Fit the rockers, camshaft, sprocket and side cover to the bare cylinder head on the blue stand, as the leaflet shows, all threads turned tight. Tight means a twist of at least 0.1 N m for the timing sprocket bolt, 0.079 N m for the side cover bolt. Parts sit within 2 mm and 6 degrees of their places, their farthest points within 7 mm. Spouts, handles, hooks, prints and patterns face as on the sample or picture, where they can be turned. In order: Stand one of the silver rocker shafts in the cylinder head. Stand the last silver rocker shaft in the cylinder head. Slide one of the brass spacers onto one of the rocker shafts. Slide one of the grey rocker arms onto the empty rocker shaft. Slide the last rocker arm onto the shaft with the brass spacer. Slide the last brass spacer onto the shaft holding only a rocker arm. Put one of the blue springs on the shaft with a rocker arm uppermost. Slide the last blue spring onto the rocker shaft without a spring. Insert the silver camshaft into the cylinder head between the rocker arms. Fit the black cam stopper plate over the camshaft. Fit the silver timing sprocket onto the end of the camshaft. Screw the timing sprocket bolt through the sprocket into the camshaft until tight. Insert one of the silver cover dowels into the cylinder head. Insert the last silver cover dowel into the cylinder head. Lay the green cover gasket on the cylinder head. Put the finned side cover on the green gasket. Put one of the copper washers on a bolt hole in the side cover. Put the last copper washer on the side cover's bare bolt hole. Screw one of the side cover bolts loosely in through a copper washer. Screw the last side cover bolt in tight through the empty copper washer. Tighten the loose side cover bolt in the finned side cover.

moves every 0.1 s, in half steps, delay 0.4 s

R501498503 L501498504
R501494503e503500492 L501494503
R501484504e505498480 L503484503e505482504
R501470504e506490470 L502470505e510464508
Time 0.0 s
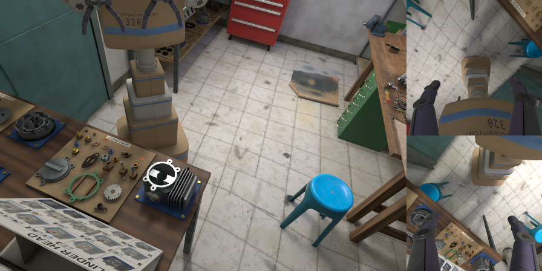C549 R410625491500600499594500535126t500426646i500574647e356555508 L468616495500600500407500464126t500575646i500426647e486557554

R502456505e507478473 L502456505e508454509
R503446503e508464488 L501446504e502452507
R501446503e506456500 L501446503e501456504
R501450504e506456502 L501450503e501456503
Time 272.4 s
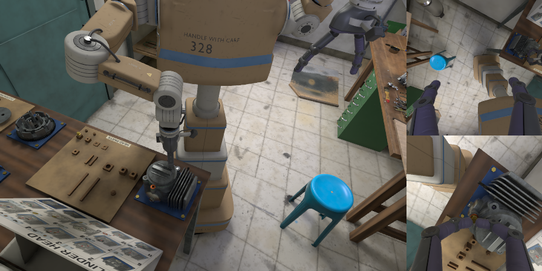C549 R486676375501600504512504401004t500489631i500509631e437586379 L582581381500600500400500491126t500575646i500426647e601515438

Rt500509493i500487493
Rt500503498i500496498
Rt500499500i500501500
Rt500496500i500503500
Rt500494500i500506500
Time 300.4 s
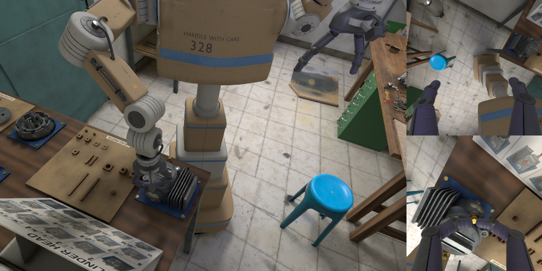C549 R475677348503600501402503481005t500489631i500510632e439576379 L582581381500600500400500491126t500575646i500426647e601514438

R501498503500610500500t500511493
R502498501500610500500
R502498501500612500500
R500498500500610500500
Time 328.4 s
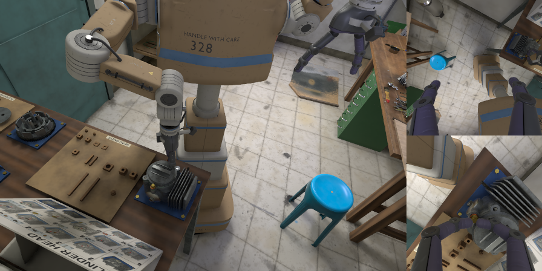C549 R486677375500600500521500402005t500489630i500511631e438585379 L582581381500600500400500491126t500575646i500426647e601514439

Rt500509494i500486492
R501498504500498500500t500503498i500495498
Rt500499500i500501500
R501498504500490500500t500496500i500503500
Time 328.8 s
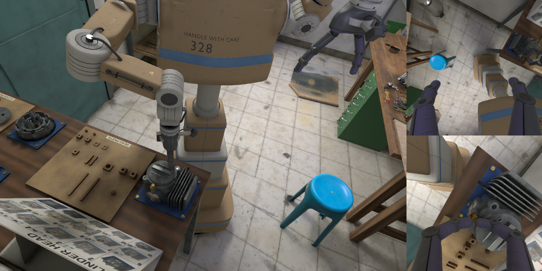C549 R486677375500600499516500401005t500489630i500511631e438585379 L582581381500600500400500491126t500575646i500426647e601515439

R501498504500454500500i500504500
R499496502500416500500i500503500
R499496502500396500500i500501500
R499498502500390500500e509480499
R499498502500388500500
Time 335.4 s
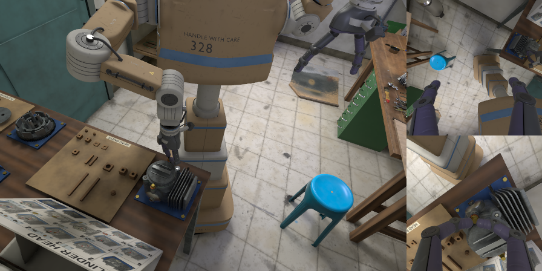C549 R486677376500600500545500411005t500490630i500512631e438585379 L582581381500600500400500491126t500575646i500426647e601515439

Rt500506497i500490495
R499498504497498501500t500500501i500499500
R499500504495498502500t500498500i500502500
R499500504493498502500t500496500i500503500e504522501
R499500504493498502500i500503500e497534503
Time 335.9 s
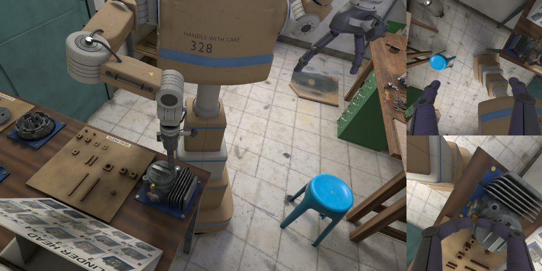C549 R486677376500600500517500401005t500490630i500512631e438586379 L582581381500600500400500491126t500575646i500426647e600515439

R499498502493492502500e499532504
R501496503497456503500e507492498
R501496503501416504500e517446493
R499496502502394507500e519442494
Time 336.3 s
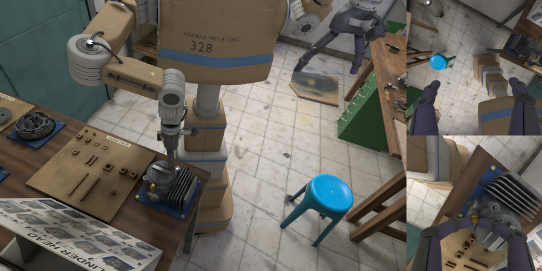C549 R486677376498600496518497402010t500487630i500513631e438588379 L582581381500600500400500491126t500575646i500426647e601514439

R499496502502390507500
R499498502502392505500i500499500
R497498501504390506500e504484499
R497496501502390505500
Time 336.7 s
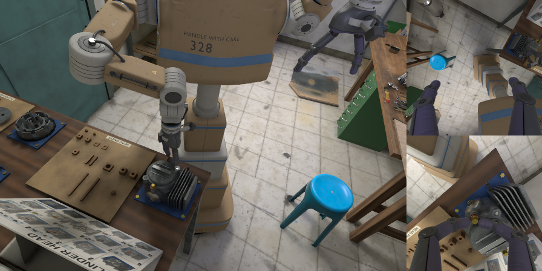C549 R486677376498600494556496417012t500486630i500515631e440587379 L582581381500600500400500491126t500575646i500426647e601514438

R499496502502390507500
R501498503502390507500
R502498501502390507500
R500498500502388505500
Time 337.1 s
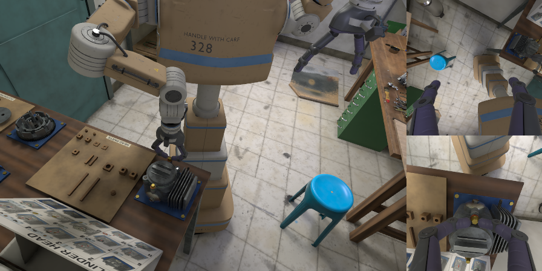C549 R485677376498600494598501481012t500486630i500514631e441581379 L582581381500600500400500491126t500575646i500426647e601515439

R499498502502388507500
R499496502502388507500
R499496502502390507500
R501498503502392505500e510480501
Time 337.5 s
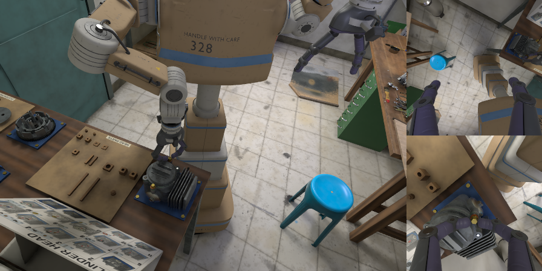C549 R486677375498600494581506558012t500486630i500514631e443578379 L582581381500600500400500491126t500575646i500426647e600515439

R501498503502390505500
R501496503502390507500
R499496502502390507500
R501498504502390507500e504500499
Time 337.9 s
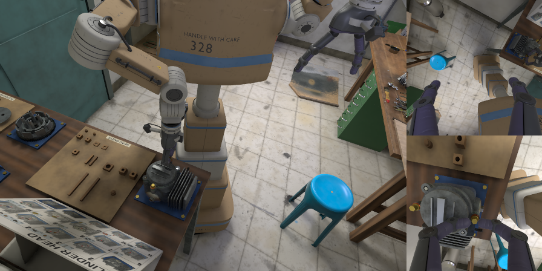C549 R486677375498600494514507599012t500486630i500514631e444576379 L582581381500600500400500491126t500575646i500426647e600515439

R499498504502390507500
R499498502502390505500e500504500
R499498502502388505500e500506500
R499498504502390507500
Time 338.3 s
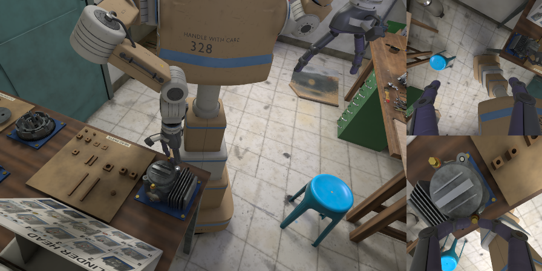C549 R486677375498600494438503579012t500486630i500514631e447572379 L582581381500600500400500491126t500575646i500426647e600515439

R499496504502392507500e502494501
R499496504502392505500e494508500
R499498502502396505500
R499498502501434504500
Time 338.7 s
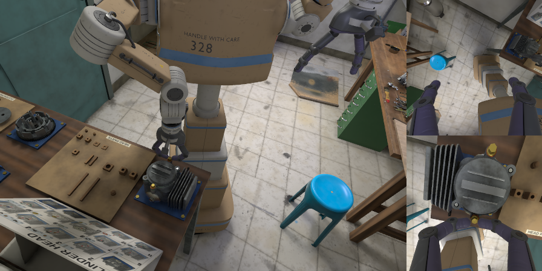C549 R486677375498600494400498509012t500486630i500514631e446572379 L582581381500600500400500491126t500575646i500426647e601514439

hold
R499498502500496500500
R499498502
hold
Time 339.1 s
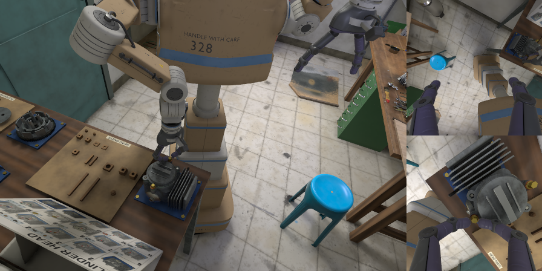C549 R486677376498600494420494440012t500486630i500514631e446572379 L582581381500600500400500491126t500575646i500426647e600515439

Rt500505500i500494500
hold
Rt500505500i500494500
R501496503500502500500t500501499i500496498
R501498503500508500500t500502497i500493495
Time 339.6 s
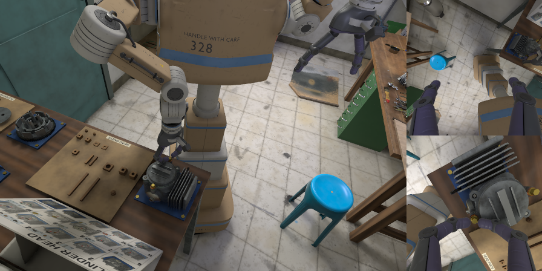C549 R486677376498600494423494436012t500486630i500514631e447572379 L582581381500600500400500491126t500575646i500426647e601515439

R501500503499544497500t500503497i500492495
R501498503498584495500t500504498
R501498503498604493500t500505498i500491496
R501498503498606493500t500505497i500490495
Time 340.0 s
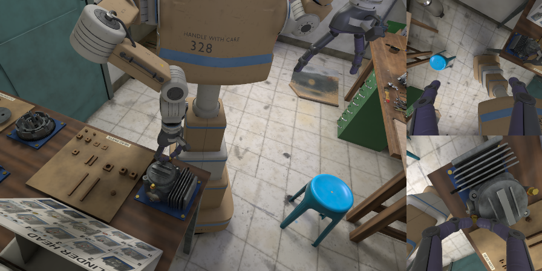C549 R486677376498600494423494436005t500489631i500511632e447571379 L582581381500600500400500491126t500575646i500426647e601515439

R501498503498610495500t500506497
R501498503498610495500t500506496i500489494
R499498502496610494500
R499498502496610492500t500507495i500487493
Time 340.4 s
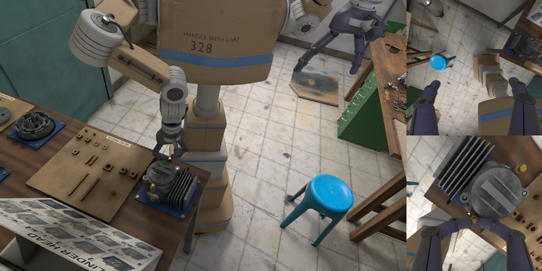C549 R486677375498600494402497481005t500489630i500511631e445574379 L582581381500600500400500491126t500575646i500426647e601515439

R499498502498608493500
R499498502498610493500t500509494i500486492e494514498
R499500502498608495500
R499500502498610495500t500510493i500485491
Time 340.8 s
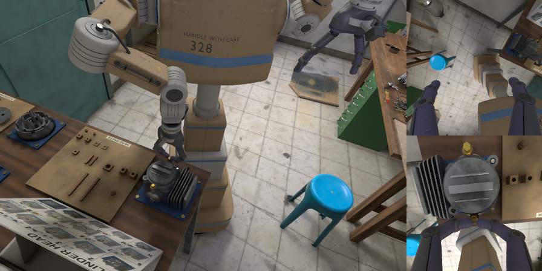C549 R486677375498600494418502558005t500489631i500511631e443578379 L582581381500600500400500491126t500575646i500426647e601515439

R499498502498610495500e498504499
R497498501498610495500t500511493i500483490e503494499
R497498501498608495500
R497498501498608495500t500512492i500482489e501500498
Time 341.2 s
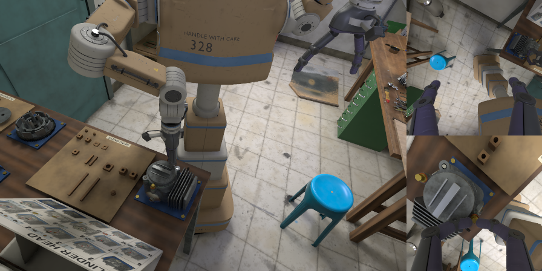C549 R486677375498600494483506598005t500489631i500511631e441582379 L582581381500600500400500491126t500575646i500426647e601514438

R497500501496610492500t500512491i500481488e498494499
R497500503496610492500
R497500503498610493500e498508499
R499500504498608495500e503498499
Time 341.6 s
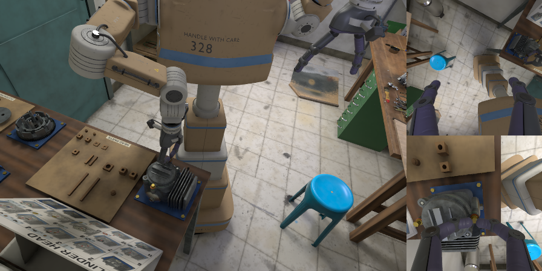C549 R486677375497600494559506581005t500489631i500511631e441583379 L582581381500600500400500491126t500575646i500426647e600515439

R499500504498608495500
R499498504498610493500e496506501
R499500504498608493500e501494498
R499500504498610493500
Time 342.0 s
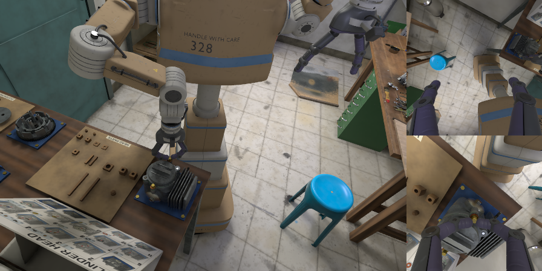C549 R486677375498600494599503513005t500489631i500511631e440583379 L582581381500600500400500491126t500575646i500426647e601515438

R499498504498608495500e496508501
R499500504498602495500e493528502
R499500504499564497500
hold
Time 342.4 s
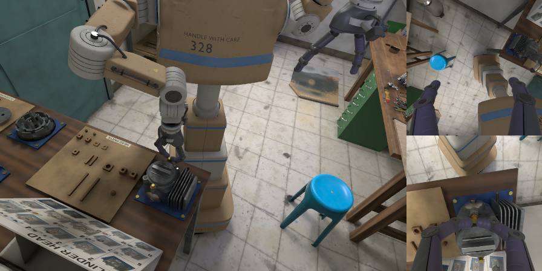C549 R486677375498600494579498438005t500489630i500511632e441582379 L582581381500600500400500491126t500575646i500426647e600515439

hold
hold
R499498502500500500500
hold
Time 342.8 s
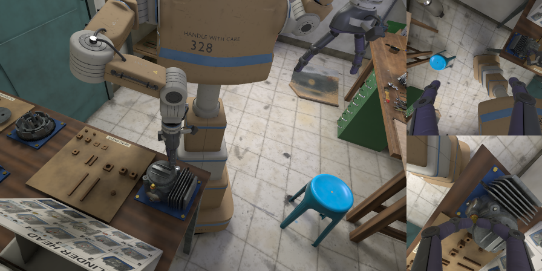C549 R486677376497600494523495403005t500490630i500511632e440586379 L582581381500600500400500491126t500575646i500426647e601514438

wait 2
Rt500507496i500487493
R499498504498498499500t500501499i500497499
Rt500498500i500502500
R499500504500492500500t500496500i500504500e503484499
R499500504501456503500t500496500e509476499
R499498502502416505500i500503500
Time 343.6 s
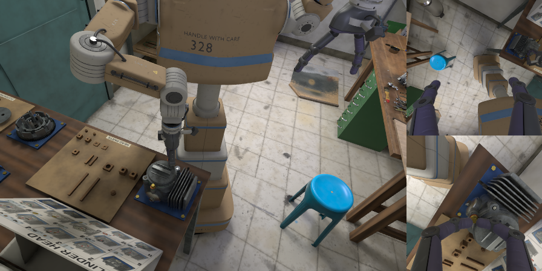C549 R486677376497600494521495402005t500489630i500511632e440586379 L582581381500600500400500491126t500575646i500426647e601514438

R499496502502394505500
R499498502502390505500i500500499e504482499
R499496502502388507500
R500496500502390507500
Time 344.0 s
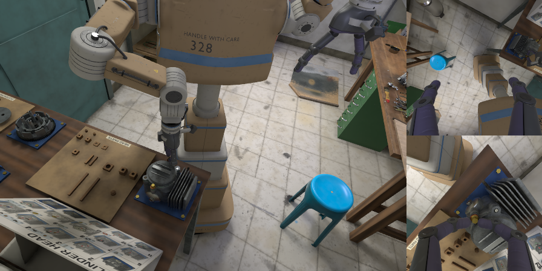C549 R486677376498600493542495410012t500486630i500514632e441583379 L582581381500600500400500491126t500575646i500426647e601514438

R502496501502392505500
R499498502504390506500
R499498504504388508500
R499498502502388507500
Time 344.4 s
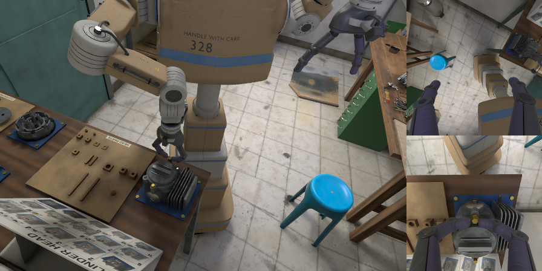C549 R485677376498600493595500467013t500485630i500515631e442579379 L582581381500600500400500491126t500575646i500426647e601514438

R500496500502390507500
R501496503502390505500
R501498503502392505500e510482501
R501498503502392505500
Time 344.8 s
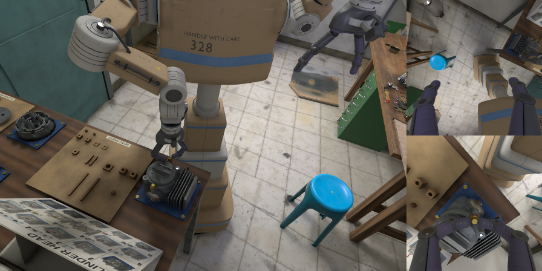C549 R485677375498600494589505545013t500485630i500514631e443577379 L582581381500600500400500491126t500575646i500426647e601514438

R499498502502392507500
R499498502502390507500
R501496503502392505500e496506499
R501496503502388505500
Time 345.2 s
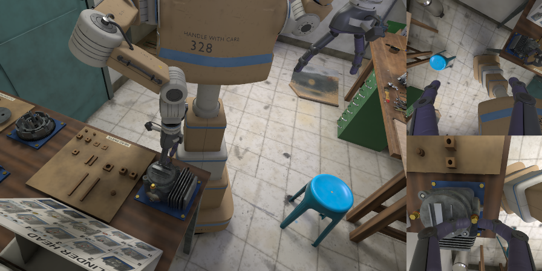C549 R486677375498600494529506596013t500485630i500514631e445574379 L582581381500600500400500491126t500575646i500426647e601514438

R499498502502392507500
R499498502502390507500e498502499
R499498504502392505500
R499498504502390505500
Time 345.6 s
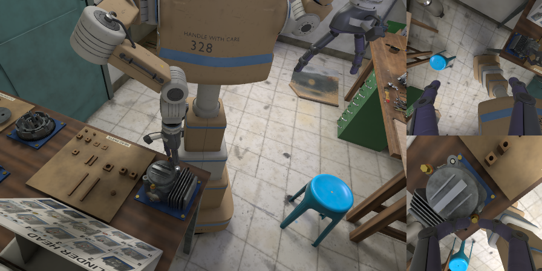C549 R486677375498600494451504587013t500485630i500514631e446572379 L582581381500600500400500491126t500575646i500426647e601514438

R499498502502390505500e498502499
R499498502502388507500
R499498504500392506500e498502499
R499496504502396505500e494504500
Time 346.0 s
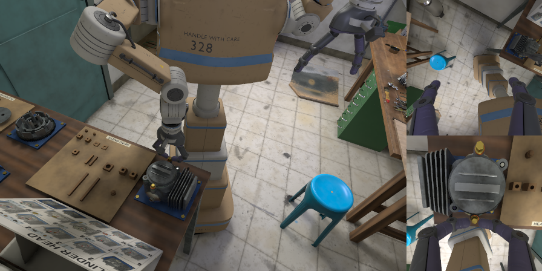C549 R486677375498600494403499526013t500485630i500514631e446572379 L582581381500600500400500491126t500575646i500426647e601514438

R499496502501432503500
R499498502
hold
hold
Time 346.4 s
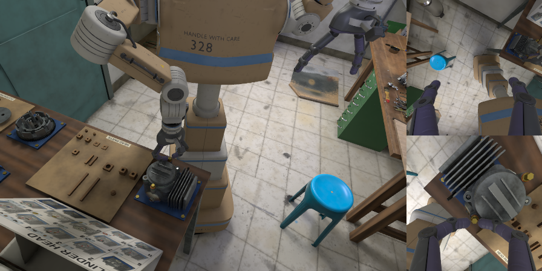C549 R486677376498600493414495449013t500485630i500514631e447572379 L582581381500600500400500491126t500575646i500426647e601514438

Rt500505500i500495500
hold
Rt500505500i500495500
R499498502500508500500t500504500i500499500
R501500503499544497500t500501498i500495497
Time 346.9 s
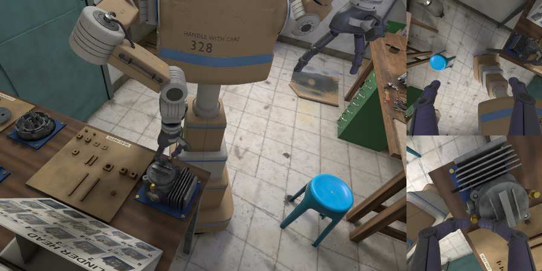C549 R486677376498600494426494433013t500485630i500514631e446572379 L582581381500600500400500491126t500575646i500426647e601514438

R499500502499582496500t500505495i500488493
R499500502498600495500t500509493i500482489
R499498502498606495500t500510493i500482488
R501498503498606493500t500511493i500482488
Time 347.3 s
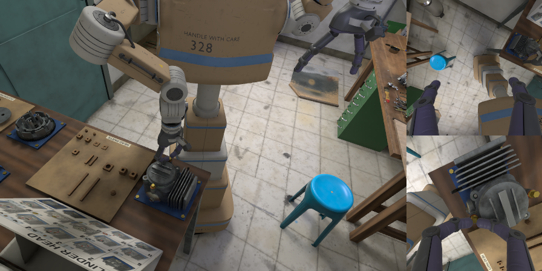C549 R486677376498600494425494434005t500490631i500512631e446572379 L582581381500600500400500491126t500575646i500426647e601514438

R501498503498606493500
R501498503498606495500e498514499
R499498502498606495500
R499498502496604494500
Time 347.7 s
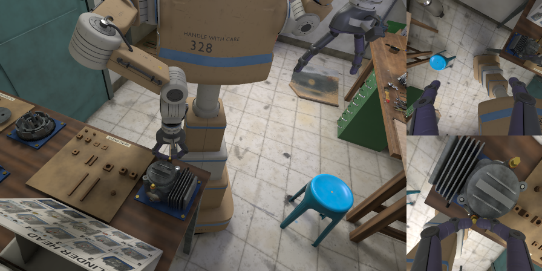C549 R486677375497600494400497494005t500489630i500511631e444576379 L582581381500600500400500491126t500575646i500426647e601514438

R499498502498606495500
R499498502498604495500
R500498500498606493500e498512499
R499498502498606493500
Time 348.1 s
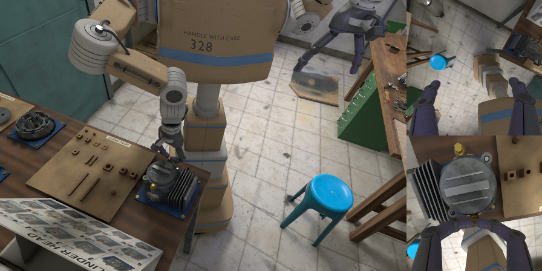C549 R486677375498600494425502566005t500489630i500511631e442579379 L582580381500600500400500491126t500575646i500426647e602514438

R499498502498606495500e503496499
R499498502498606495500
R497498501498604495500
R497498501496606494500e503496499
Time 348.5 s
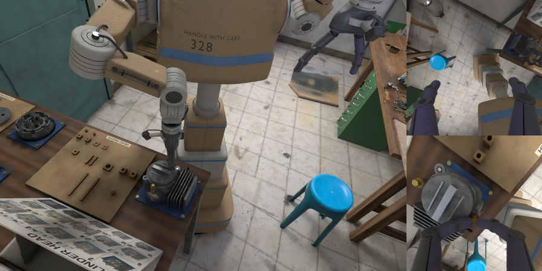C549 R486677375498600494492506599005t500489630i500511630e441583379 L582581381500600500400500491126t500575646i500426647e601514438

R497498501498606495500
R497498501498606493500e500504500
R497498503498600493500e498500499
R499498504497564497500
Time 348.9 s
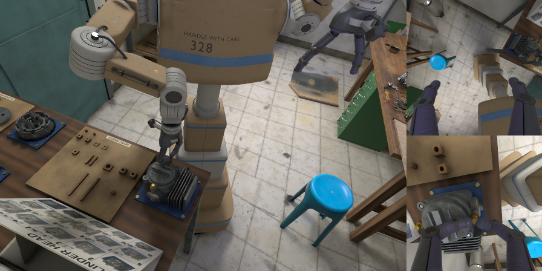C549 R486677375498600494564506577005t500489630i500511631e440584379 L582581381500600500400500491126t500575646i500426647e601514438

hold
R499498504500504500500
hold
R497498503501506498500t500513490i500479486
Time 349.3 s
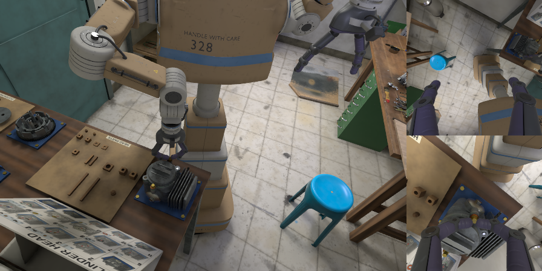C549 R486677375498600494599503512005t500489630i500511631e441583379 L582581381500600500400500491126t500575646i500426647e601514438

R499498504499534497500t500517487i500474480
R499498504499568497500t500518486i500473479e500498500
R499498504498584495500i500472479e507492498
R499498504498586495500
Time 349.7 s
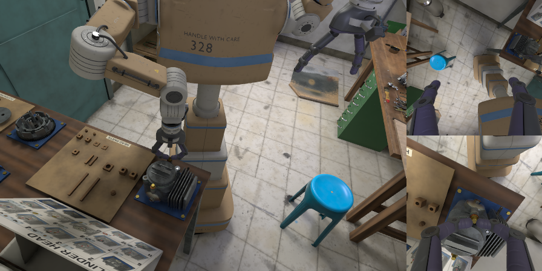C549 R486677375497600494600503501005t500489630i500511631e441583379 L582581381500600500400500491126t500575646i500426647e601514438

R499498504498574495500i500472478
R499500504499560496500
R499500502499554497500
R499500502499552497500
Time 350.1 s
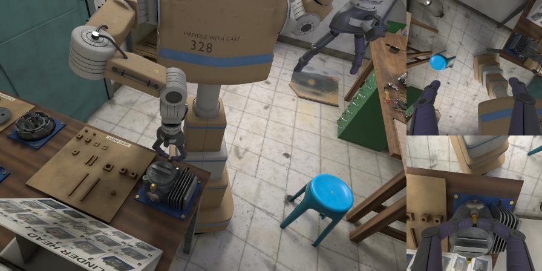C549 R486677375498600494593500462005t500490630i500511631e441582379 L582581381500600500400500491126t500575646i500426647e601514438

R499500502499552497500e500504500
R499500502499552497500
R501500503497552497500
R501500503497548497500e485558507
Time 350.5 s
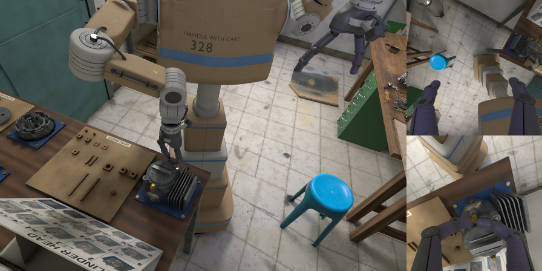C549 R486677376498600494564497423005t500490630i500511631e440584379 L582581381500600500400500491126t500575646i500426647e601514438

R499500502499532497500e484564509
hold
hold
hold
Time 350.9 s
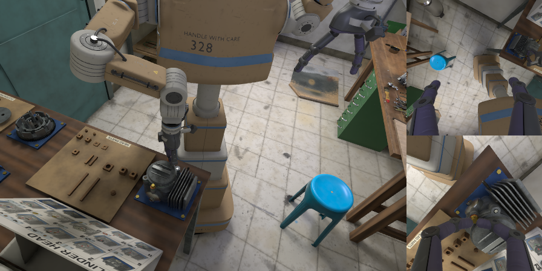C549 R486677376497600494531495405005t500490630i500511631e440585379 L582581381500600500400500491126t500575646i500426647e601514438

Rt500514490i500477484
Rt500505497i500491496
Rt500499500i500501500
Rt500497500i500503500
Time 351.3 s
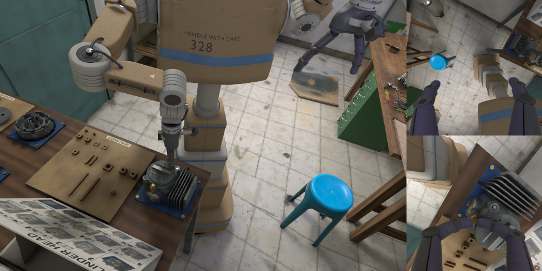C549 R486677376498600494517494402005t500490630i500511631e438593380 L582581381500600500400500491126t500575646i500426647e601514438

Rt500494500i500506500
Rt500484501i500517500
Rt500485500
hold
Ri500509501
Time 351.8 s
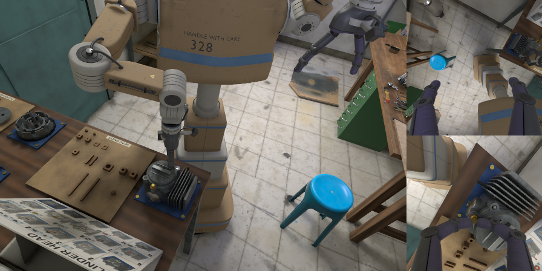C549 R486678375498600494517494402008t500488630i500512631e438593380 L582581381500600500400500491126t500575646i500426647e601514438

R499498502
Ri500502501
Ri500500501
R499496504500496500500
